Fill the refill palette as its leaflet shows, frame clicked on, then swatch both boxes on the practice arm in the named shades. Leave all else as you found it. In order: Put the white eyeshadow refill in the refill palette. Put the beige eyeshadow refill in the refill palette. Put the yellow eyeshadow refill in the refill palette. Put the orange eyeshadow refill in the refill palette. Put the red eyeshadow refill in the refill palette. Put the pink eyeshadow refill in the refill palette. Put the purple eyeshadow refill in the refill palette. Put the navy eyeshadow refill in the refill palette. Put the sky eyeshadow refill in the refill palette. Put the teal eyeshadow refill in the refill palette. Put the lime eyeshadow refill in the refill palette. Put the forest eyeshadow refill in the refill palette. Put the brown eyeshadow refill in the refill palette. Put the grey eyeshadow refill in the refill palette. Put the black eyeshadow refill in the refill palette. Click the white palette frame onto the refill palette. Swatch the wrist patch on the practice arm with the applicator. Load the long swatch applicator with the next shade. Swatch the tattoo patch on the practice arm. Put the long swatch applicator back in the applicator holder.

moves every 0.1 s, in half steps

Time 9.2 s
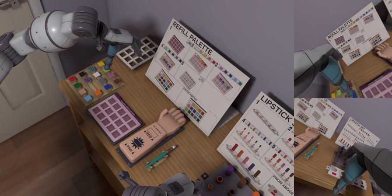C554 R520724321500600499583500555119t521486652i530630654m506630655e499729207 L477717457500600499416499445119t522514652i530370654m506370654e359718472

hold
Li499500500m500502500
Li497500500m500524498
Li495500500m500554482
Li493500499m502567454
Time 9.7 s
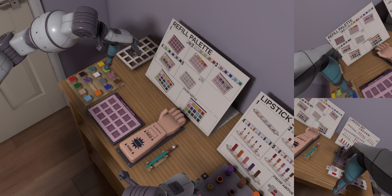C554 R520724321500600499583500555119t521486652i530630654m506630655e499729207 L477717457500600499416499445102t522514652i526371653m506411645e359718472

Lm503549448
Lm502521463
hold
Lm500502492
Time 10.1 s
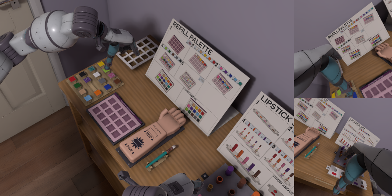C554 R520724321500600499583500555119t521486652i530630654m506630655e499729207 L477717457500600499416499445084t522514652i522374654m508445599e359718472

Li499501500m500501494
L493504505t500497501i500504500
L484510511t500493501i500507500
L472518519500498500500t500490501i500507499
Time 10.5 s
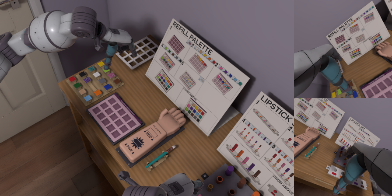C554 R520725321500600500583500555119t521486652i530630654m506630655e499729207 L475718459500600499416499445074t522509653i522383656m508446593e357719473

L461524525t500489501i500507499
L453528530500498500500t500490500i500507499
L449530535500496500500t500490500i500508500
L447532537t500489500i500510496
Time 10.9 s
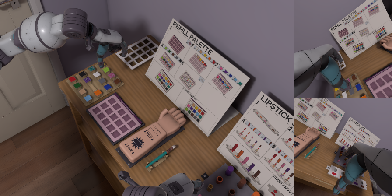C554 R520724321500600500583500555119t521486652i530630654m506630655e499729207 L465724466500600500418500443056t522496653i522392655m508446593e344721473

L446532535500498500500t500490499i501511491
L446532535500498500500t500490493i502510485
L446532535498496501500t501490486i502509484e422492496
L447534537t502490483i502509490
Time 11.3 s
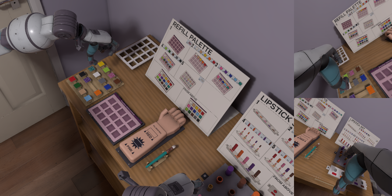C554 R520724321500600500583500555119t521486652i530630654m506630655e499729207 L453731473500600499419499441034t523481644i524407637m508446593e328721473

L447532537500498500500t502494487i502509496
L446534535500498500500t501493492i501503499
L446532535500496500500t500492497i500504500
L450530533t500499501i500501499
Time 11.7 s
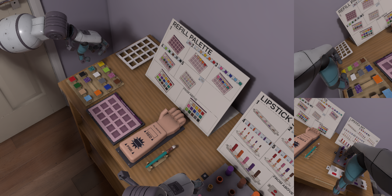C554 R520724321500600500583500555119t521486652i530630654m506630655e499729207 L442738481500600499420500440022t524472634i525414635m508446593e312718470

L454528532500498500500t500496501i501508497m500500498
L462524526t500503499i500502500m500499500
L472518519500498500500t500499498i500500501
L484510511t500497499m500500501
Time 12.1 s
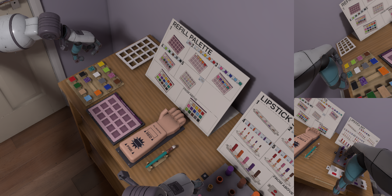C554 R520724321500600500583500555119t521486652i530630654m506630655e499729207 L434743486500600500421500439022t524473633i526416635m508445593e301714468

hold
Li500502500
Lt501490497i502511496m500500497
Lt500499500i500499500m501500500
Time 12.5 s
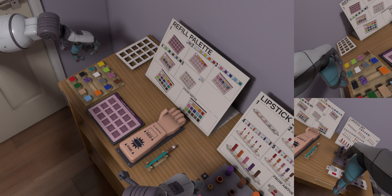C554 R520725321500600499583500555119t521486652i530630654m506630655e499728207 L434743486500600500421500439011t525465632i527422633m508446592e300713467

L505512494m500500501
L514530485i499494502
L523554474498500501500
L532574468
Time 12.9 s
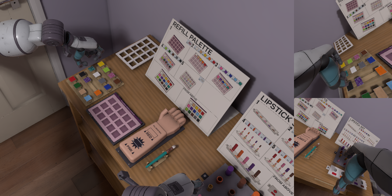C554 R520724321500600499583500555119t521486652i530630654m506630655e499728207 L438751482500600499421499439017t524468633i526416635m508446593e302716468

L530574469e524526503
L521558478
L509534489
L502516496
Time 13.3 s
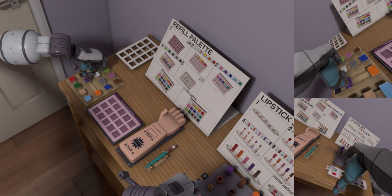C554 R520725321500600499583500555119t521486652i530630654m506630655e499728207 L441762478499600499421499439017t524468633i526416635m508446593e306721468

hold
hold
L500508500500498500500
L500518500
L500518500
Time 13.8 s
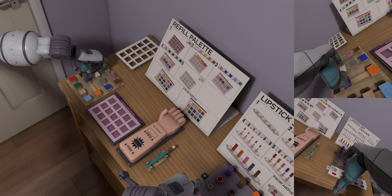C554 R520725321500600499583500555119t521486652i530630654m506630655e499728207 L442764478500600499422499438017t524468633i526416635m508446593e306722468

L500512500
hold
L500502500
hold
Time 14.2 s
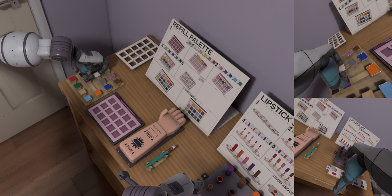C554 R520725321500600499583500555119t521486652i530630654m506630655e499728207 L442766478500600499422499438017t524468633i526416635m508446593e306722468

hold
Lt500497500i500503500
Lt500495500i500505500
hold
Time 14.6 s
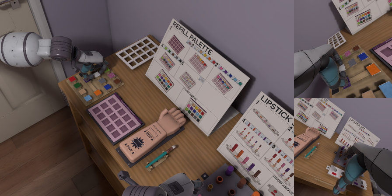C554 R520724321500600499583500555119t521486652i530630654m506630655e499728207 L442766478499600499422499438013t524466633i526418635m508446593e306722468

Li501505500
Li501505500
Lt500503500i500501500
Lt500500499i500502499m500500498
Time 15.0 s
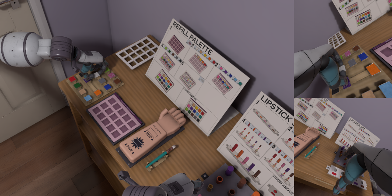C554 R520724321500600499583500555119t521486652i530630654m506630655e499728207 L442766478500600499422499438011t524465634i526422636m508446593e306722468

Lt500498498i500501498m500501496
L500496500t500496499i500504499
L500488500m500500496
L504480492502500499500m501500496
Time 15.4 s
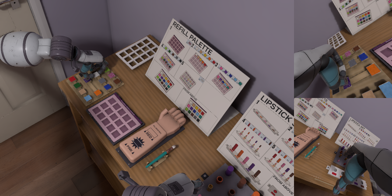C554 R520725321500600499583500555119t521486652i530630654m506630655e499728207 L442765478500600499422499438010t524465633i526422636m508447589e306722468

L512476479503500498500i501504498m501500496
L525478456508500497500m500500496
L539482429508500497500m500500496
L549488413509500496500e565532509
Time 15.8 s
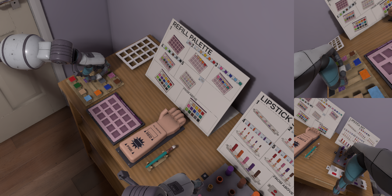C554 R520724321500600499583500555119t521486652i530630654m506630655e499728207 L447760469502600503422503438010t524465634i527423635m509446584e312725469

L553494407510500498500m500499497e579538508
L553500407510500498500e584546505
L551508409509500496500e589546499
L542512424508500497500
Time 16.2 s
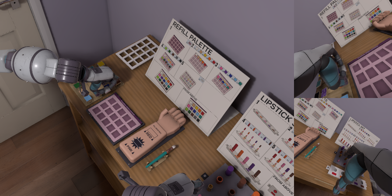C554 R520725321500600499583500555119t521486652i530630654m506630655e499729207 L458760450504599510422510438011t524465634i527423635m509445581e329734470

L531516447508500497500
L517516471
L505510487
hold
